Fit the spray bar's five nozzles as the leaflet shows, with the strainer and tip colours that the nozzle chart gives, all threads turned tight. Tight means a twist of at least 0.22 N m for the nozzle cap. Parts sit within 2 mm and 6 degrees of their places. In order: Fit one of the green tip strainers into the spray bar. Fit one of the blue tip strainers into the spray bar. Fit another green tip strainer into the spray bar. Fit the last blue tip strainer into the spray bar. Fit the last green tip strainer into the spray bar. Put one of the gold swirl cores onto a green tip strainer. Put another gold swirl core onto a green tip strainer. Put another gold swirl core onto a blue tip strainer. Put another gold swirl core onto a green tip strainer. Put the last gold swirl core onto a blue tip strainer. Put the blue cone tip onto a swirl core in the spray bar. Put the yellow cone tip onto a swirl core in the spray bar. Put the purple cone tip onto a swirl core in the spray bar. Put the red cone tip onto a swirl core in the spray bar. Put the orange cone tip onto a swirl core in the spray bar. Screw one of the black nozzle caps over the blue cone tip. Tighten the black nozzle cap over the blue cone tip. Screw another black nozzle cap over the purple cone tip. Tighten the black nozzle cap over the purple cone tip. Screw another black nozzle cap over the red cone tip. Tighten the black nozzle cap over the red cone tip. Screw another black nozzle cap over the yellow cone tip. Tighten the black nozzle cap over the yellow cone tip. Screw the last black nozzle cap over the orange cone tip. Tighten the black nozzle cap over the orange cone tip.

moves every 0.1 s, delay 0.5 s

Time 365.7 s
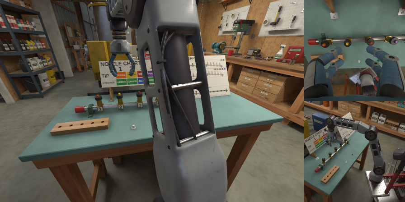C528 R466536400500600500598500519060t518462646i518538647m482538646r482462647e505483314 E453527

done
